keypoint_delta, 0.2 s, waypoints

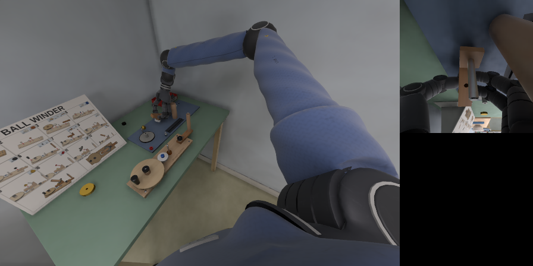R -267 534 686, -33 88 -35, 73 -1 -69, 22, tips 0 -23 158, 15 21 160, -15 21 160. Base. Camera 578, 0 71 71, 100 0 0

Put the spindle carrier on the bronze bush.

R499492500511499491490499511t500511495i500491497m500490496 B500500500
